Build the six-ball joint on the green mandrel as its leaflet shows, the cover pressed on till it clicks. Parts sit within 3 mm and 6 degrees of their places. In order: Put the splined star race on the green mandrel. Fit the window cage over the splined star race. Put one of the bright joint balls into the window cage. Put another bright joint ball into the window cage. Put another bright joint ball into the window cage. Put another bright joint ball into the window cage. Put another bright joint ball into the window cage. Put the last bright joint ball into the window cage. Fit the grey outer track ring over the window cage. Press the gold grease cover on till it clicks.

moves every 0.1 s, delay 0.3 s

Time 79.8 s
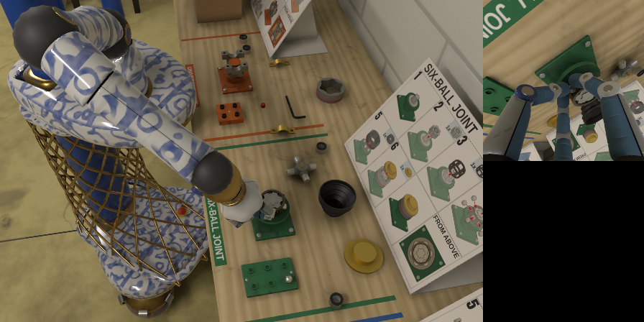C550 R508700382532591527569458559010t500498641i516509648m484509648e426599394

R517499470491488507500t500498501
R520499467490487507500
R520499467490486506500
R519499467489486506500m501500500
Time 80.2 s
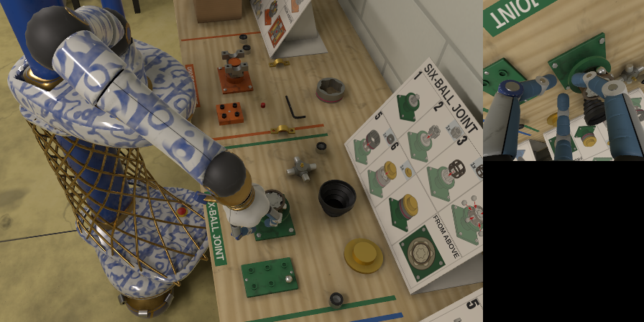C550 R510699374523595523563467571026t500480646i518511647m482510647e432600394

R518500469489487507500
R516504473490488506500
R513509478492490505500
R508512485494492504500
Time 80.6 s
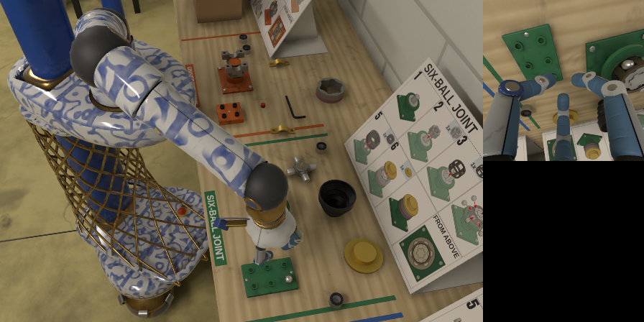C550 R518698360510599513549484586026t500480646i518510647m482510647e447608393

R506513491495494502500
R503509496
hold
hold
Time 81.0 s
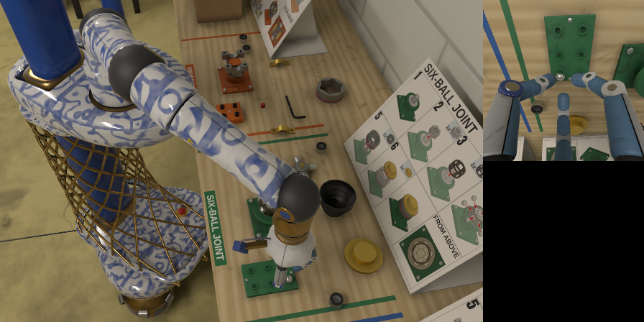C550 R523702350501600503536497593025t500480646i518510647m482510647e458617394

hold
R500507498
R500514497
R500515498
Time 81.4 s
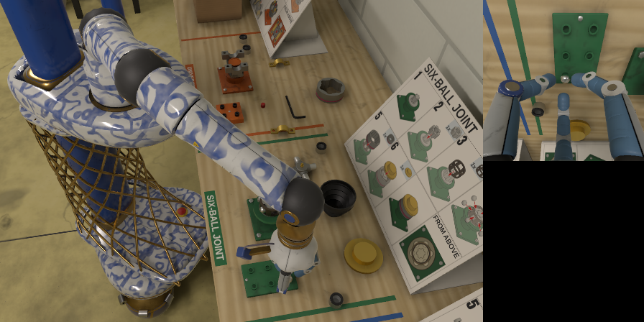C550 R524704349501600500533499594025t500480646i518510647m482510647e460618394

R500512499
R499507499
hold
hold
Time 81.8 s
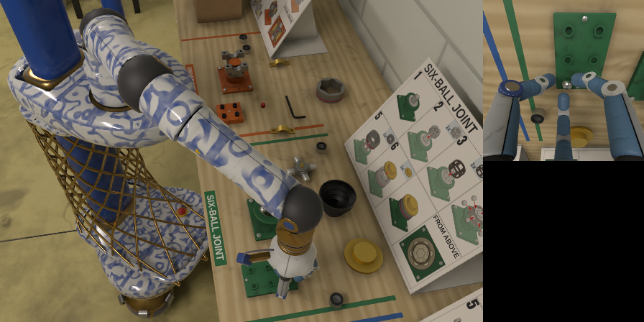C550 R524709348501600500533499594025t500480646i518510647m482510647e460621393

hold
Rt500502500i498499500m502499500
R500500500500500501500
hold
Rt500502500i498499500m502499500
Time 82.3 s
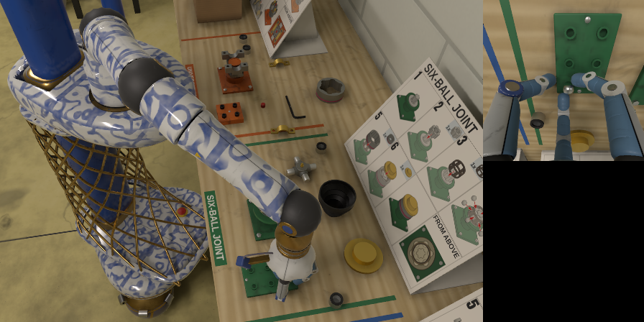C550 R524711348501600500534500594025t500480646i518510647m482510647e460622393

hold
Rt500502500i498499500m502499500
Rt500502500i498499500
Rt500502500m502499500
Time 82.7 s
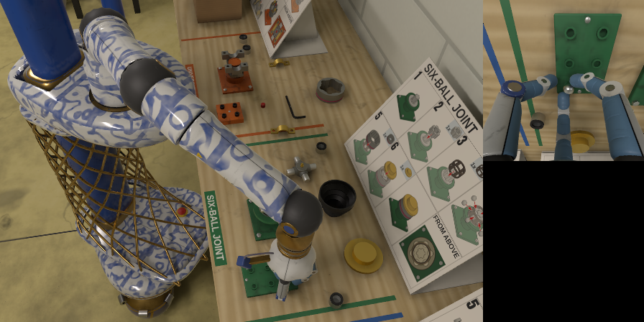C550 R524711348500600500534500594020t500482646i516509647m484509647e461622393

Rt500502500i498499500
Rt500502500
Rt500502500
Rt500502500i498499500
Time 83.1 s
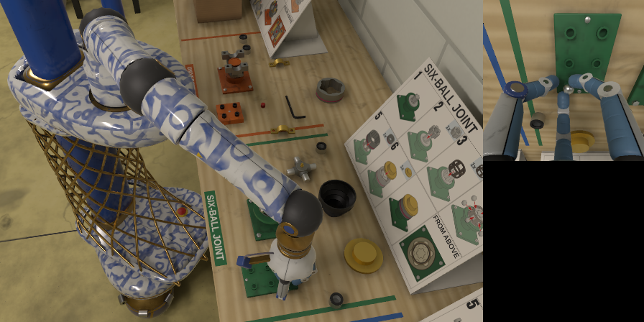C550 R524711348500600500534500594017t500485646i514508647m484509647e461622393

R500498500t500502500
R500490501
R500482502501499499500
R499477508504495499500
R497477514507491500500e492494498
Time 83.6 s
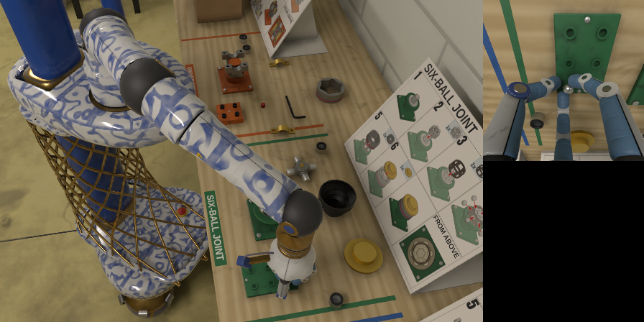C550 R524710348500600500534500594015t500488646i514508648m484509648e461622393

R496486521510488500500e492499496
R496495525512487499500
R496498528513486499500
R496499529513486499500
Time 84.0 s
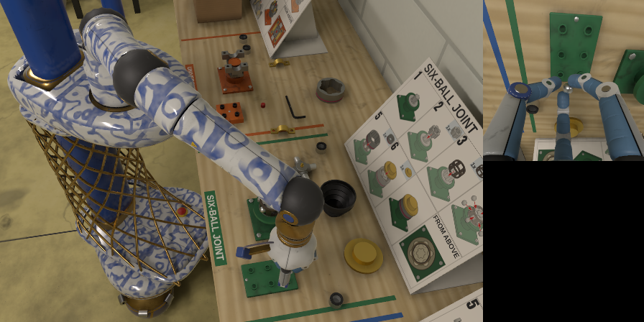C550 R523701351500600506526494596014t500488646i514508648m484509648e458618393

R496500529512486499500
R496500527512487499500
R497500523511488499500
R497501518509490500500
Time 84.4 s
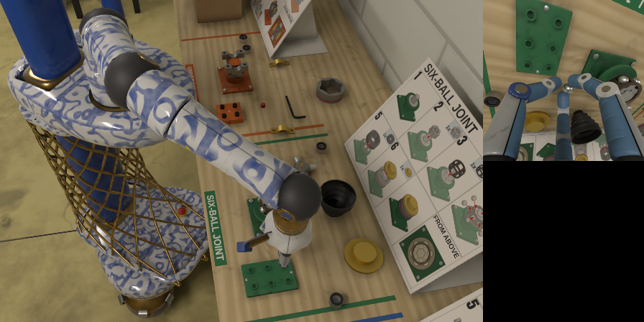C550 R522700364499597524506476597014t500488646i514508648m484509648e456618392

R498501512507493500500
R499501506505495500500
R500501502503497500500
R500500501
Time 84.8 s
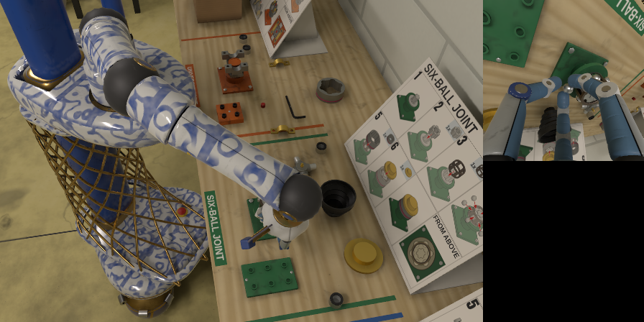C550 R520700374494592538488462592014t500488646i514508648m484509648e455621391

hold
hold
R499502504
R499504507
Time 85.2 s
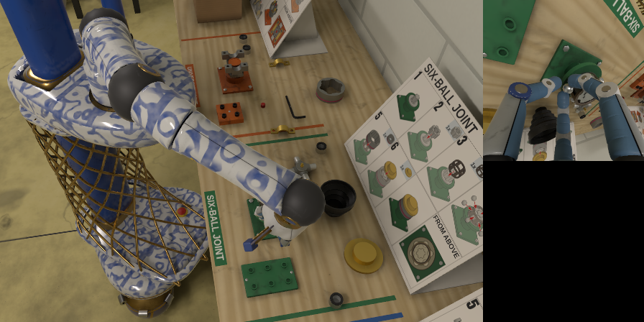C550 R520700376492590542484457589014t500488646i514508648m484509648e456623391

R499502508
R499501507
hold
hold
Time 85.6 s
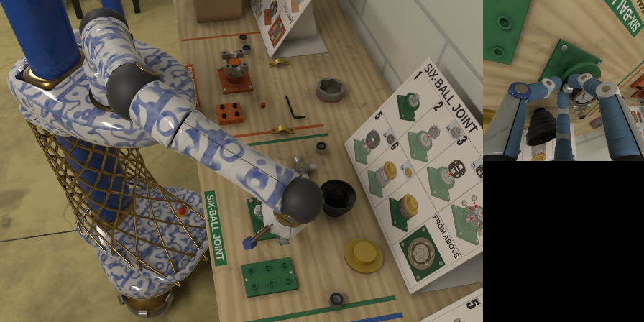C550 R519701378492590542484457589014t500488646i514508648m484509648e456622390

hold
Rt500508496
hold
Rt500508497
Rt500506498
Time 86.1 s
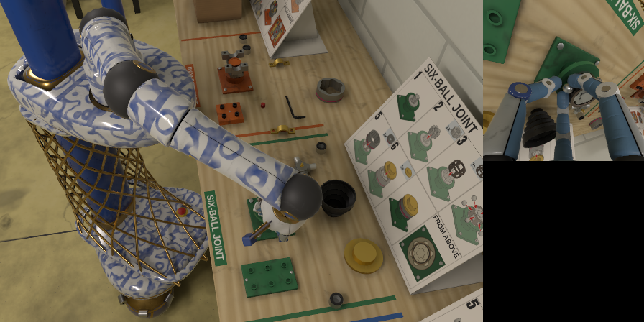C550 R519701379492590542484457589014t500488646i514507648m484508647e455621390

Rt500505498
Rt500505498
Rt500506498
Rt500504498i499499500
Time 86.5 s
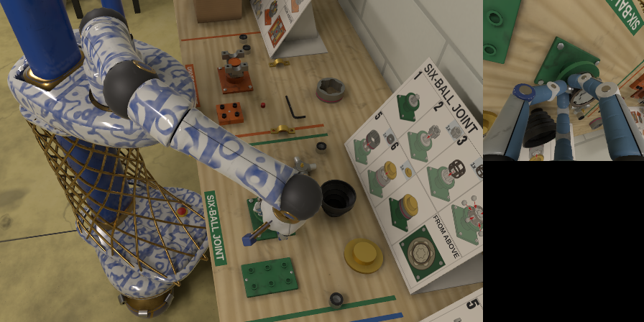C550 R519701379492590542484457589008t500497643i514508648m484508647e455621390

hold
Rm501499500
Rt500500499i499499500
Rt500499500
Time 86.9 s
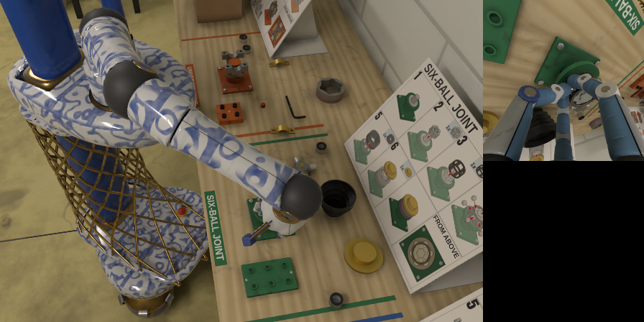C550 R519701379492590542484457589007t500503641i513507648m485508647e455621390

Rt500481508i498500499m503499499
Rt500472508i504503498m498502499
R500500498t500476506i506505498m496504499
R500499497t500491501i507506498m495504499
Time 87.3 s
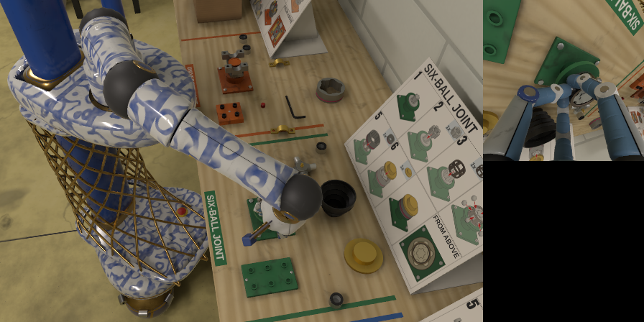C550 R519701379492590542484457589007t500503639i513506648m486507647e455621390

R500499497i503503500m497502500
R501496496t500502499i501500501
R501491494
R501487495
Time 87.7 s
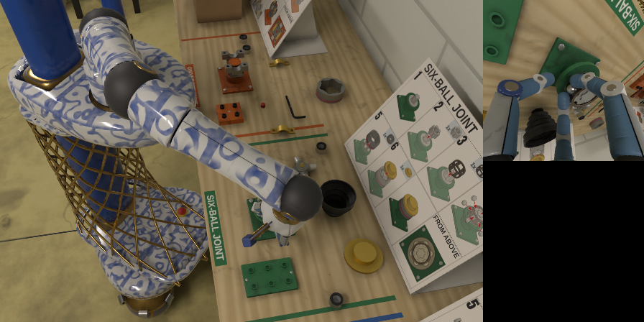C550 R519701379492590542484457589026t500477647i517510646m483510646e455622390

R501485496
R501486498
R501489499
R500494499
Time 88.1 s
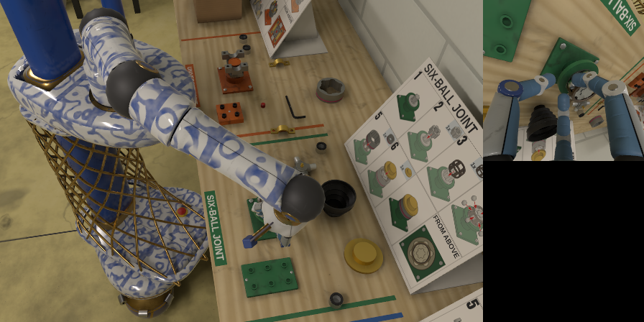C550 R520698376493590542484457589026t500479646i518511647m482511646e456621391

hold
hold
hold
R502495506498501498500t500494500i505503500m495503500
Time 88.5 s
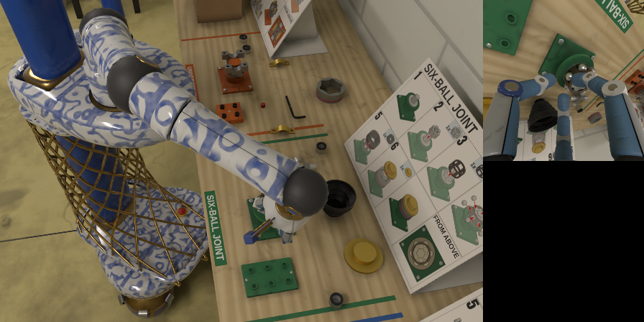C550 R520693376492590542484457589026t500479646i518510647m482511646e456620392

R504489512495502496500t500488500i510506500m490506500
R505485519492503494500t500484500i514508500m486508500
R507485526491505492500t500483500i516509500m484509500
R509486533489506491500t500483500i516509500m484509500e476461513
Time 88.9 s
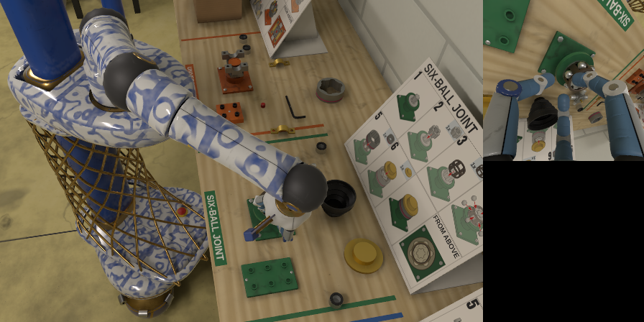C550 R521692377495591540484460590032t500476646i520512647m479512646e455618392

R511486538488506490500t500483500i516509500m484509500
R513488542488506489500t500488500
R514490545489507489500
R514492548489507489500i503502500
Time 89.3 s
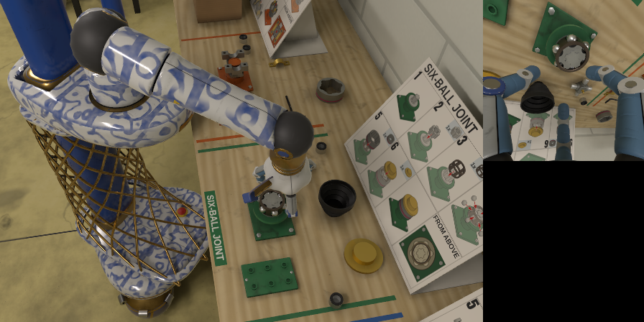C550 R525686389508597525487476596074t500454647i539522647m461522647e446602396

R515494549490507489500
R516495550491507489500
R517496551492507490500
R517498551495506492500
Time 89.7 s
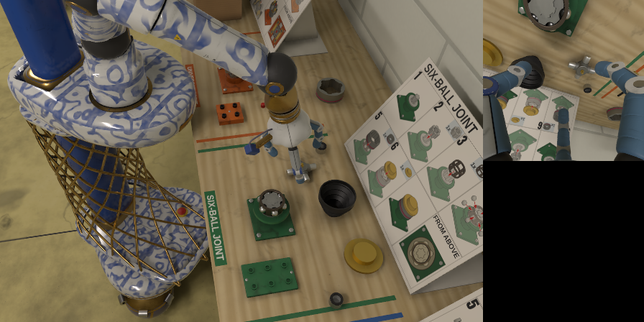C550 R531682409526596505495496600093t500445647i547527647m453527647e443584409

R517499549497506494500
R516501548498506495500
R517502550499505496500
R517503549501505497500
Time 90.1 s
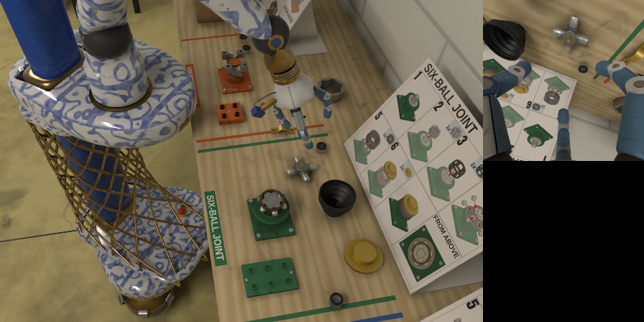C550 R539681431538592492505506600094t500445647i548527647m453527647e450572430

R517504549502505499500
R517506549504505500500
R517508549506504501500
R518510548507504503500e527516505
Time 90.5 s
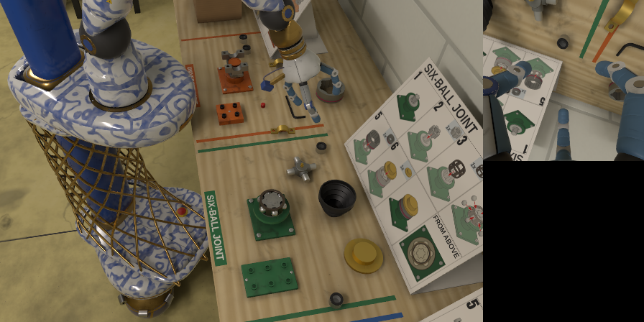C550 R546682452543590489513506599094t500445647i548527647m453527647e459570446

R517513547508504504500e529519503
R517516545509503504500e529522503
R516518542509503505500
R513519536508503505500
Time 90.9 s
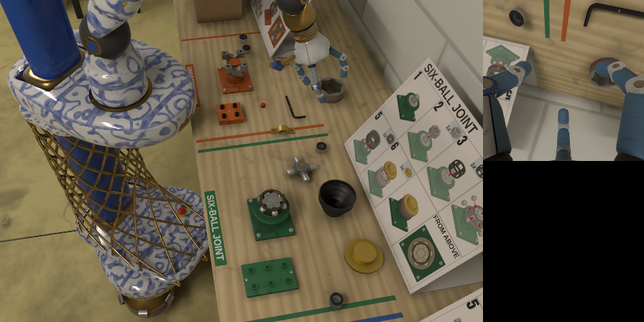C550 R554686474539592494520498598094t500445647i548527647m453527647e470576452

R510520528507503504500
R507517519506502503500
R504513512505501502500
R502507505503500501500
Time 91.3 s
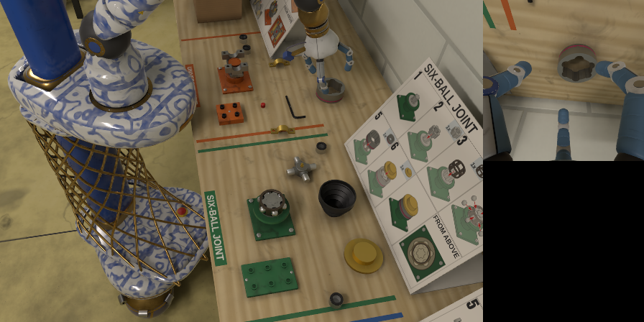C550 R560694491531595503526489596094t500445647i548527647m453527647e483586454

hold
hold
hold
hold
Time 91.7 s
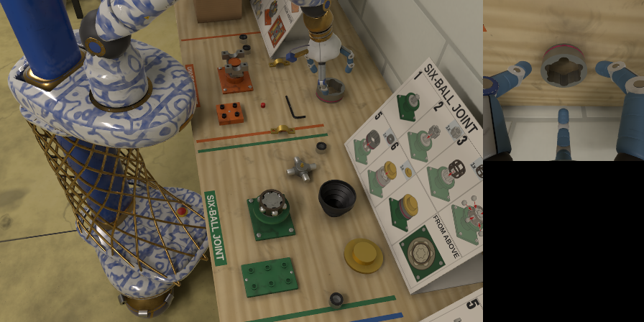C550 R562699496528596508528484595094t500445647i548527647m453527647e488592454

R502508501
R503516502500500501500
R505520503
R505521502
R505518501
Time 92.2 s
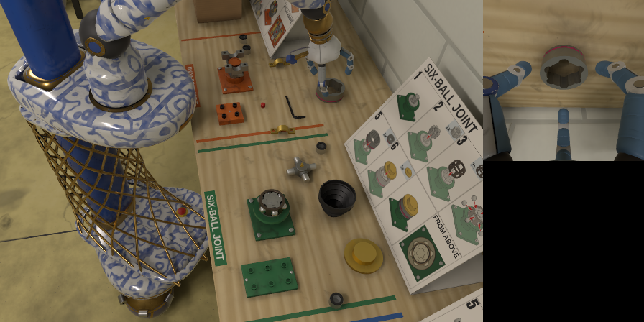C550 R562702496528596508527484595094t500445647i548527647m453527647e489593454

R504513501
hold
R500501500
hold
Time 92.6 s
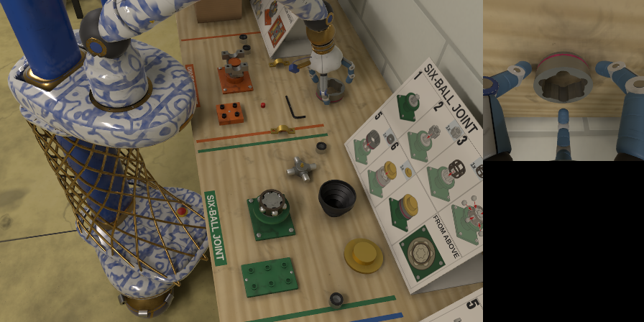C550 R564710497527596508528484595094t500445647i548527647m453527647e493599456

hold
Rt500503500i498499500m502499500
Rt500505500i496498500m504497500
Rt500505500
Rt500505500i496498500m504498500
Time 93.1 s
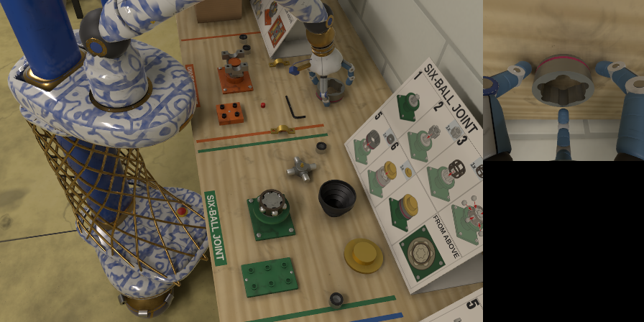C550 R565711497528596508528484595094t500445647i548527647m453527647e494600456

Rt500505500i496498500m505498500
Rt500505500i496498500m505498500
Rt500499500i496497500m504498500
Rt500499500i496497500m499500500
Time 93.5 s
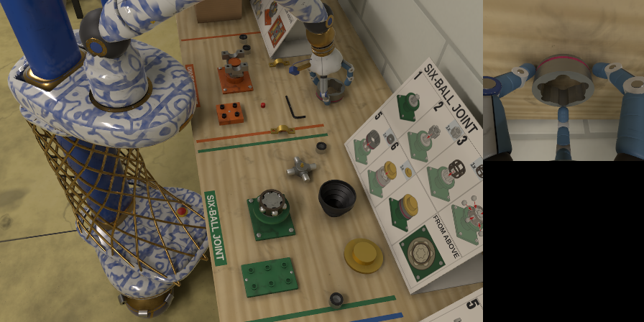C550 R565711497528596508528484595083t500451647i543525647m457525647e494600456

Rt500505499i495497499m505497499
R500500500t500515498i485492497m516491497
Rt500523495i475486492m527485492
Rt500525494i472484491m529483491
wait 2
R498491500i472483491
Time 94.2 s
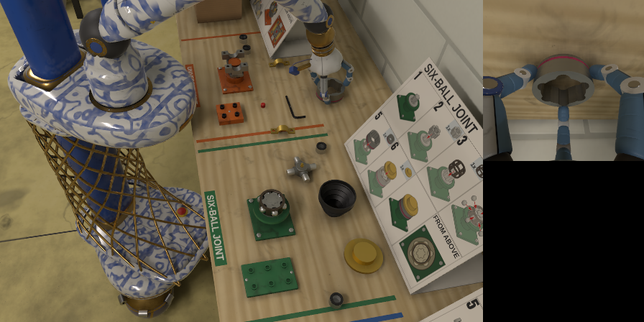C550 R565711497528596508528484595075t500454646i539523646m461523646e494600456

R496480499500501500500
R494471497500503499500i473481490m523487493
R494462495500505498500
R491455490500506497500
R487452484501507497500
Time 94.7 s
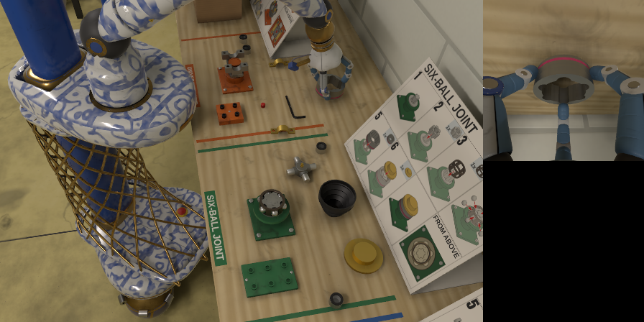C550 R564706497528596508529484594071t500455646i538524646m464520646e492597456

R481456478501508496500i474480490
R478461473501508496500
R475466470501508497500
R474472467501508497500
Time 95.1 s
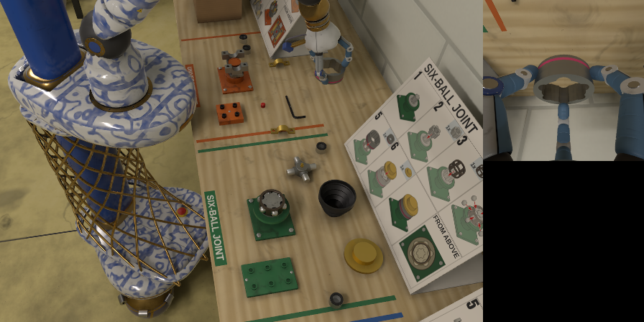C550 R559687491534594505537482591071t500455646i538524646m465521646e481584454

R476479469501506497500
R479484474501505498500
R483488479501504498500
R488492485500503499500i474480490m521487492
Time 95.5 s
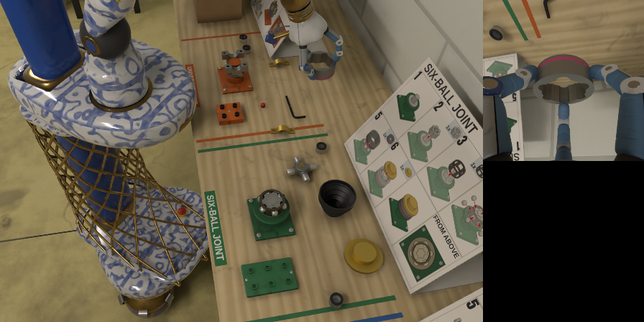C550 R548674478540592503546477586071t500455646i539523646m465521646e462571452

R494495493500502500500
hold
hold
B500499500
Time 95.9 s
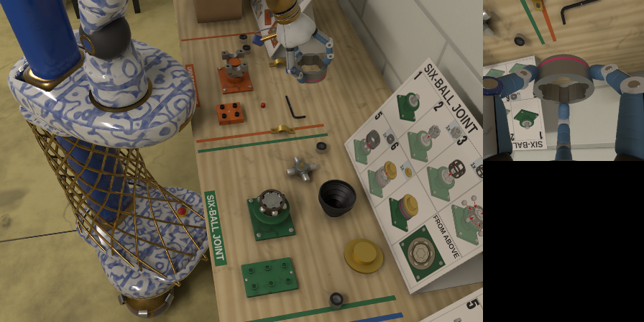C550 R542669470542591501550475583071t500455646i539522646m465521646e451566452

B503493500
B508482500
Ri474480490m521485492 B514470500
B519460499
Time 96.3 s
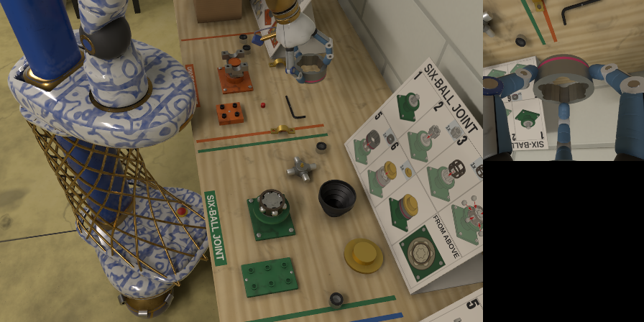C550 R542669469542591501551476583071t500455646i539522646m465521646e450566452

B523451499
B525447499
B525445500
B524447500
